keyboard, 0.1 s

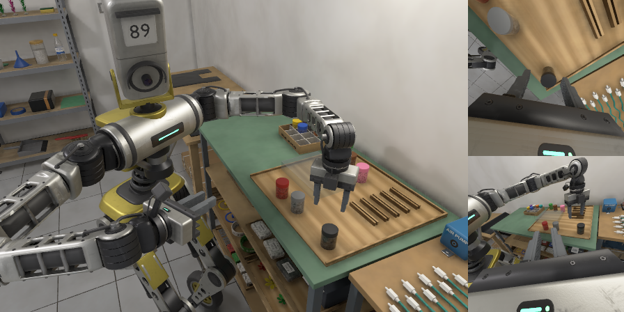R -82 437 553, 61 17 77, 79 0 -62, 21. L 233 578 698, 0 100 2, 89 1 -46, 61. Base. Camera 705, -2 51 86, 100 5 0

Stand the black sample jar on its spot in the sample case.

L> a1 f6 s9 k1
